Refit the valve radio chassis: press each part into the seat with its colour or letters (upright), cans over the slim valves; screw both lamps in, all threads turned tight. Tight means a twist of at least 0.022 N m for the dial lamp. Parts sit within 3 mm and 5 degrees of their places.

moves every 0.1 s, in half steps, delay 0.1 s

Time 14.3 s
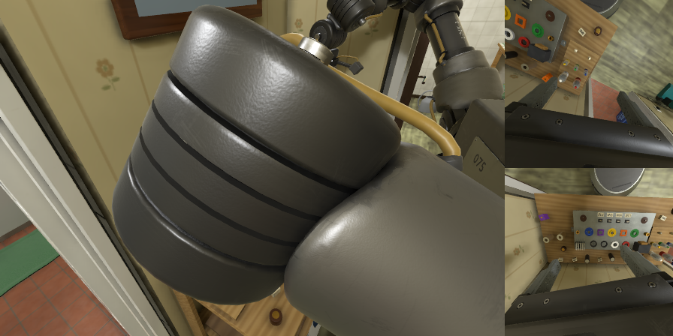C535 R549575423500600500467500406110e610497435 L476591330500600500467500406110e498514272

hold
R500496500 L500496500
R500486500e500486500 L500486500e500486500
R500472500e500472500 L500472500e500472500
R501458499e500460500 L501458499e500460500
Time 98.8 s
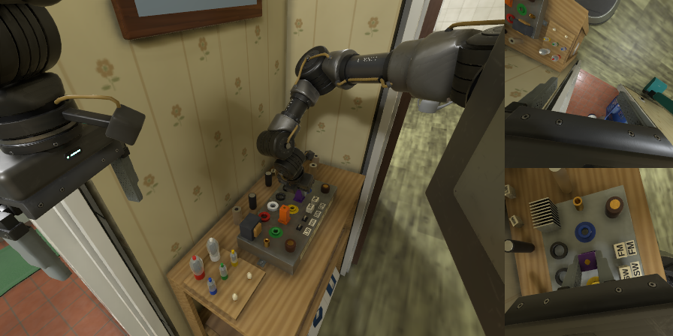C535 R536646414526589538582500443025e544543422 L450555298500600500471500404110e473479243

Re493516493
hold
hold
R499516499
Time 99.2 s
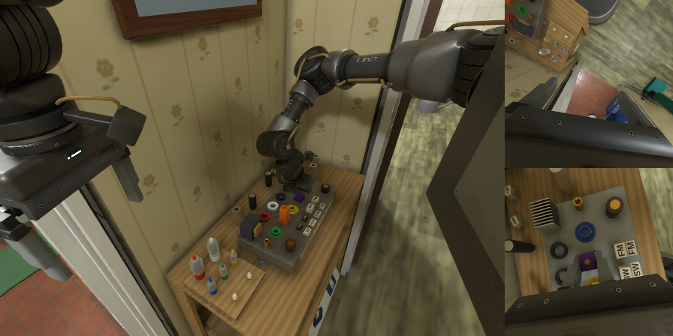C535 R536646414526588539583500444025e543543422 L450555298500600500471500404110e473479243

R499500499
R499496499
hold
hold
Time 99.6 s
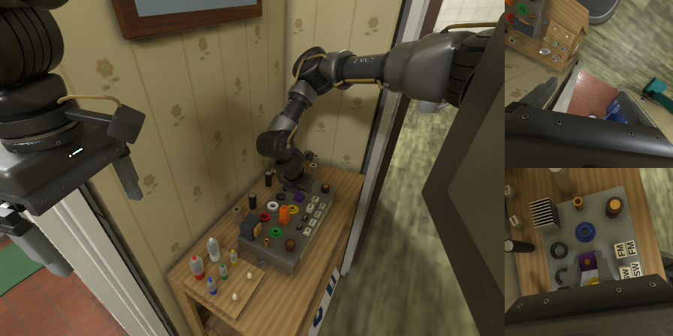C535 R536646414526588539583500444025e543543422 L449556300500600500471500404110e473479243

hold
R499496499499500501510
R499498499499500501508
hold
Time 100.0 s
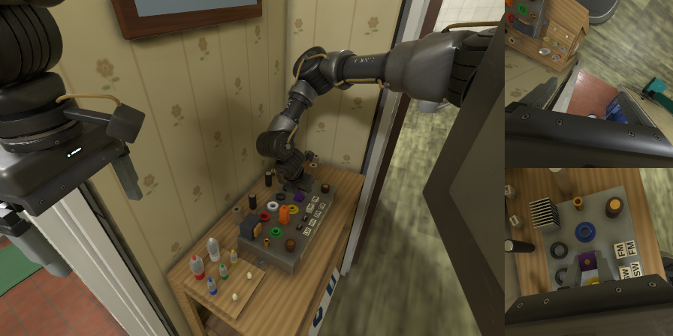C535 R536646414526588539583500444028e543543422 L449555300500600500471500404110e473479242

hold
hold
hold
hold
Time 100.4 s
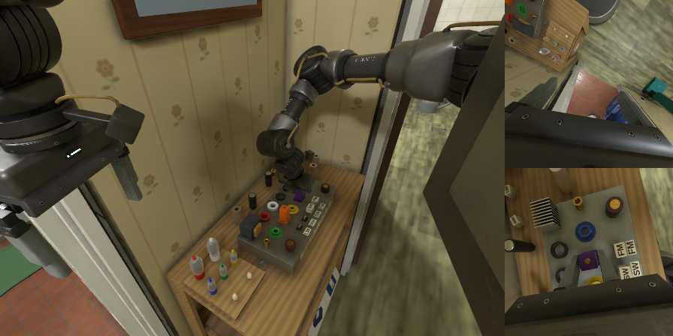C535 R536646414526589538583501444033e543542422 L449555299500600500471500404110e473479242

hold
hold
R499478499
R499456499499500501500e497456505
R492444500497506503500e501442510
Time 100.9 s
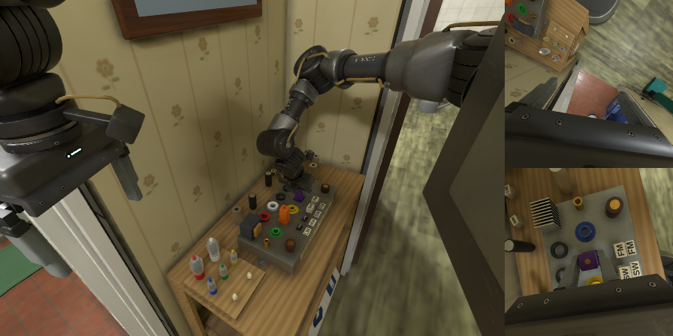C535 R536645414526589538583500444033e544541422 L449556299500600500471500404110e473479242

R483446499493512504510e509450510
R459466502488524508500e511464509
R435490505485534513500
R416510505482540516500
